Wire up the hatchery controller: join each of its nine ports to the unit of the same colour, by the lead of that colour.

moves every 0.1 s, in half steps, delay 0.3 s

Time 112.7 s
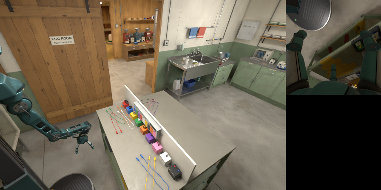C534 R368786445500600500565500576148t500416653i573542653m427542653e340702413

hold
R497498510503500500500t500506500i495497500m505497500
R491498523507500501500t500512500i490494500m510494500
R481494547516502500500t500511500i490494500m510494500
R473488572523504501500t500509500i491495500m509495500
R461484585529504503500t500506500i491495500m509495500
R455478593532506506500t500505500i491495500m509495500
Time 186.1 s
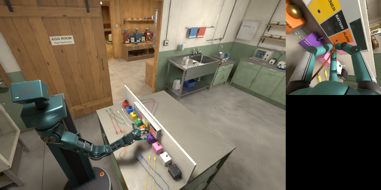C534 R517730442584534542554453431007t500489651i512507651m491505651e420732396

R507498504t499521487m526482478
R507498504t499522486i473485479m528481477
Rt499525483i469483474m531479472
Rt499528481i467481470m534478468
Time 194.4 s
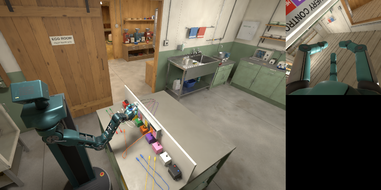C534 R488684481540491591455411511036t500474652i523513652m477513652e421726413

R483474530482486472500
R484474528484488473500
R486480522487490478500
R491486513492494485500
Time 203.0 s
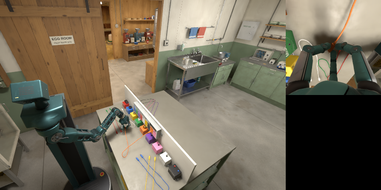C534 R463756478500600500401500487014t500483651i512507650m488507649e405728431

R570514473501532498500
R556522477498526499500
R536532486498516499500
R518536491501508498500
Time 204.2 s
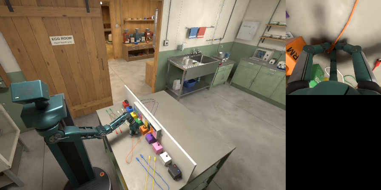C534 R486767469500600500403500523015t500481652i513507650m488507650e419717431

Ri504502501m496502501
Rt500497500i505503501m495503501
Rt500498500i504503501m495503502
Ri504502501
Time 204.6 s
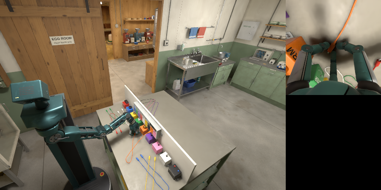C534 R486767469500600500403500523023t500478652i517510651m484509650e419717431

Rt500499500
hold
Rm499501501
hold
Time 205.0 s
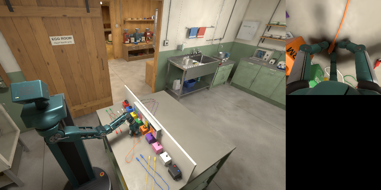C534 R486767469500600500403500523032t500476652i521512652m479512652e419717431

Rt500499501
hold
R500498500i501501501m499501500
R500486500t500499500
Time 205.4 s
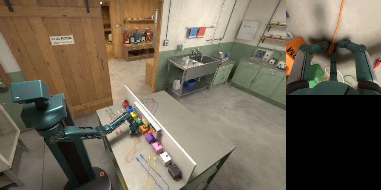C534 R486767469500600500403500523034t500474653i521512652m478513653e419717431

R499470502
R499452504
R496440507
R495432512
R495432515
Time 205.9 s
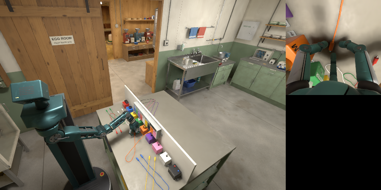C534 R486761470500600500403500523036t500474653i522513653m477513653e419716432

R497444513
R497460510
R497478503
hold
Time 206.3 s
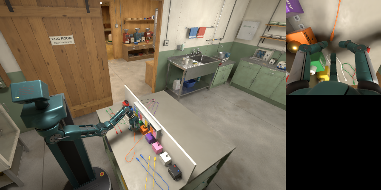C534 R485748472500600500403500523036t500474653i522513653m477513653e421711435

hold
R500500500
hold
hold
R490490521508502499500t500501499i498499499m501499499
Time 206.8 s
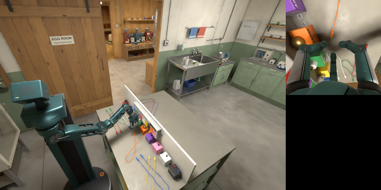C534 R485745473500600500403500523036t500474653i522513653m477513653e421709436

R481476541518504497500t500510497i488493495m512493495
R472464560527506496500t500502500i498499500m502499500
R470458569534506497500t500506498i492495497m508496497
R469454571538508498500t500516492i480489488m519489489
R471452568538508498500t500503499i497498499m503498499
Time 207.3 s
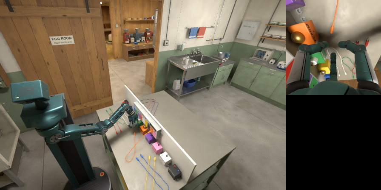C534 R483741479502600509403499525024t500479651i517510650m483510650e419710437

R474448564537508500500t500494504i509505505m492505505
R475446560537508503500
R476444556539508504500
R480442551539508504500i503502501
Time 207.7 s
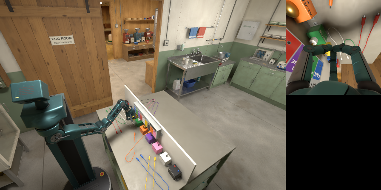C534 R476731494504594535405493529006t500486648i508505647m491505647e417710439

R485442548537508506500t500499500
R489440543537508506500
R493440539536510507500
R500440534535510509500
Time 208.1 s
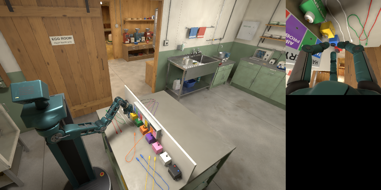C534 R471719507505581559407482532027t500478653i519511653m481511653e417709440

R507438529535510509500
R512438523536512510500
R520440517535512511500
R526440512535512511500
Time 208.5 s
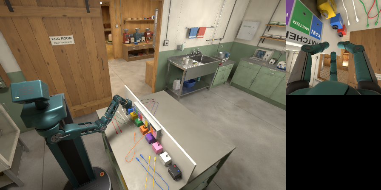C534 R471706515506563577411468532027t500478653i519511653m481511653e418707441

R533440507535512511500
R539440504534514513500
R547442498532514514500
R552444492532514514500
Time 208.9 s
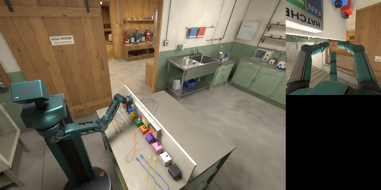C534 R475692519509542590417453530028t500478653i519511653m481511653e421705439

R560446482532516514500
R562450479530516515500
R558458478525514511500
R548470481519512508500
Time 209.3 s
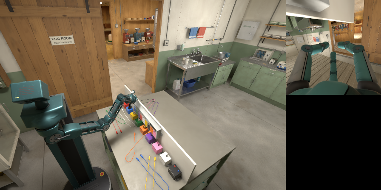C534 R486679519515521597426438525028t500478653i519511653m481511653e427701436

R526484488
R510494495503502503500
hold
hold
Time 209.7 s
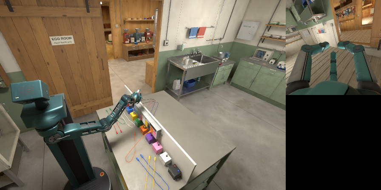C534 R497671515523506597433428520028t500478653i519511653m481511653e431697433

hold
hold
B503500500
B514500500
B528500501
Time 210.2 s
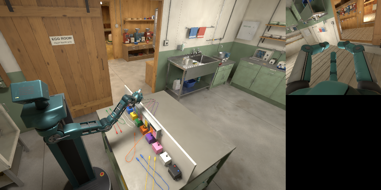C534 R498671515523506597434428520028t500478653i519511653m481511653e431697433

B542500501
B552500501
B559500501
B561500502
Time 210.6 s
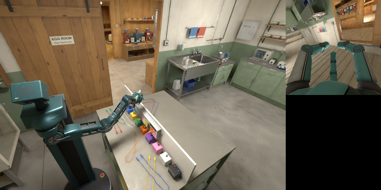C534 R500671510523506597433428521028t500478653i519511653m481511653e436697424

B559500502
B553500502
B543500501
B529500501
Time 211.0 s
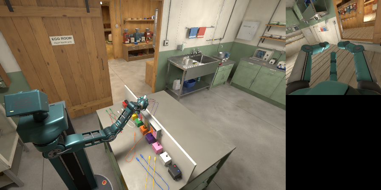C534 R513671486523506597434428520028t500478653i519511653m481511653e448697402

B514500501
hold
hold
hold
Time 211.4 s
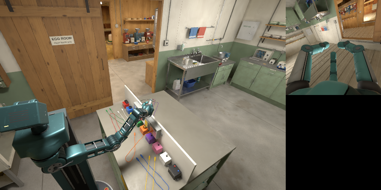C534 R521671472522505597434428519028t500478653i519511653m481511653e454697390

hold
hold
hold
hold
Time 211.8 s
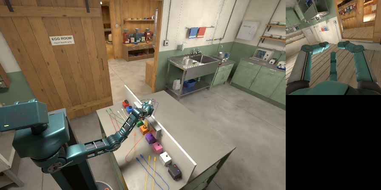C534 R519671474522506597433428520028t500478653i519511653m481511653e454697391

hold
hold
hold
R485508508501496508500
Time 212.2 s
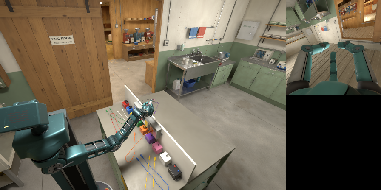C534 R520671473522506597433428520028t500478653i519511653m481511653e454697391

R465518520503494518500
R450528528505492528500
R446534530504492532500
R445540527504492535500
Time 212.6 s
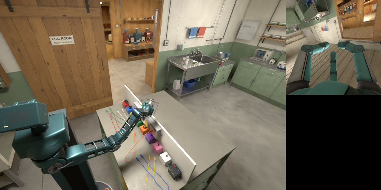C534 R519671474521506598435427519028t500478653i519511653m481511653e454697391

R446544523503492537500
R450546518502494538500
R453546515502496538500
R454548511499498538500
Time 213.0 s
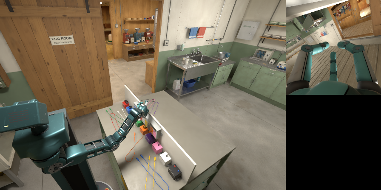C534 R506680480514507599455412513028t500478653i519511653m481511653e450702393

R458550506497498537500
R463552500497500537500
R467554498496500539500
R471554494494502537500
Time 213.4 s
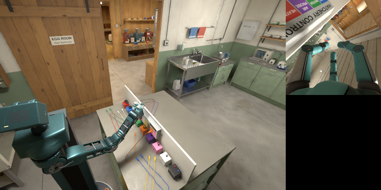C534 R496690483509510599481403512028t500478653i519511653m481511653e447706393

R475556489493504536500
R479558485493506536500
R482558482493508536500
R485560477490510536500
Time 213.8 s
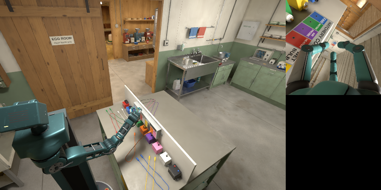C534 R489702482507516598509402515028t500478653i519511653m481511653e444711391

R488562474489510535500
R492562472490512533500
R495562469490514533500
R496562465488514532500
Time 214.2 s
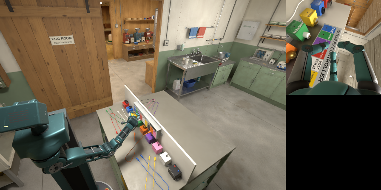C534 R486713479508523597532407520028t500478653i519511653m481511653e443715389

R498564462488516532500
R500564460488516532500
R499564457488518532500
R502564454487518531500
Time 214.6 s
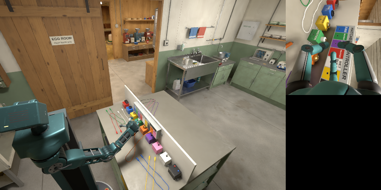C534 R485726472511533594556420522028t500478653i519511653m481511653e441721385

R502564452487520531500
R502562452488520529500
R503560450488520526500
R505550457489518522500
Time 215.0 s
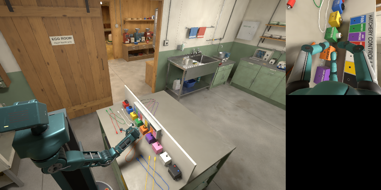C534 R485742462514546588577440519028t500478653i519511653m481511653e439727378

R506538465493514518500
R503522481497508510500
hold
hold
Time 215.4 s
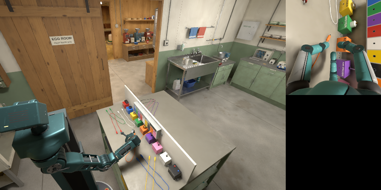C534 R486754452516556581589456512028t500478653i519511653m481511653e438731373

hold
R500498500
hold
hold
hold
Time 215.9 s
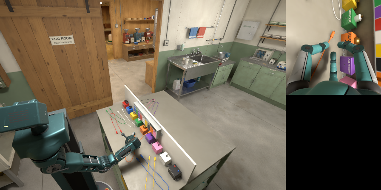C534 R486756450517557581591459510028t500478653i519511653m481511653e437731373

R501502511
R502506525
R505512544
R504516556497500500500
R505518562
R504520556
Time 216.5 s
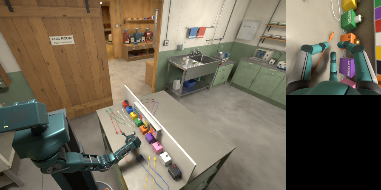C534 R487757455517557581591459510028t500478653i519511653m481511653e439729375

R503522539
R501520527
R501516514
R499510507
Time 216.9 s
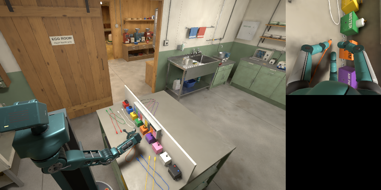C534 R488762467516558580591459511028t500478653i519511653m481511653e441722383

R499512502
R500514500t500503500i497498500m503498500
R500512500t500509500i492496500m508496500
R501510498t500502500i497498499m503498499
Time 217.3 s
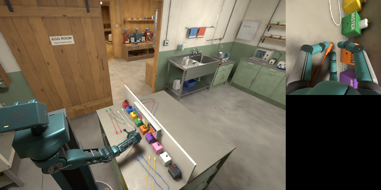C534 R488765469517558580591459511028t500478653i519511653m481511653e442720384

R500508500500502500500t500504498i494497497m506497497
R500508500t500503499i495497498m505497498
hold
hold
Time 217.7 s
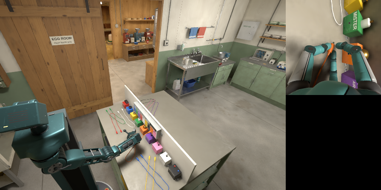C534 R488766469517557580591459510015t500484652i514508652m486508652e442720384

hold
R501504498t500502499
R501502498
hold
hold
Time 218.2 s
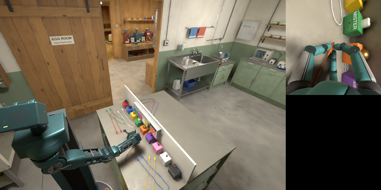C534 R488766469517557580591459510010t500485652i509505651m487507652e442720384

R498500499t500503499i499500499m504497498
R498498499
R500494500t500502499m503498498
R500490500i501501500
